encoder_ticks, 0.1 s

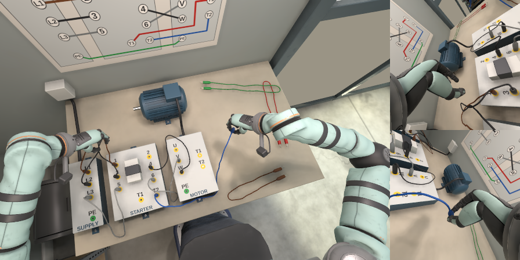R joints 70 65 -45 117 98 -84 57, 492 -134 174, -3 4 -100, 81 58 0, 0, tips 11 31 104, 14 49 105, 5 38 52. L joints 61 72 -34 88 128 -88 -6, 550 298 178, 0 0 -100, -53 85 0, 10, tips 13 -23 104, 13 -55 106, 6 -37 62. Torso joints 230. Base. Camera 331 86 781, 30 -14 -94, -27 -96 6
2849,2782,1533,3383,3167,1097,2693,0,11,31,104,14,49,105,5,38,52,2745,2863,1665,3049,3508,1046,1984,10,13,-23,104,13,-55,106,6,-37,62,230,0,0,2048

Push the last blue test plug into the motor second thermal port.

2823,2758,1550,3392,3206,1162,2756,0,17,57,91,19,23,91,5,38,52,2745,2863,1665,3049,3508,1047,1984,10,13,-23,104,13,-55,105,6,-37,62,230,0,0,2048
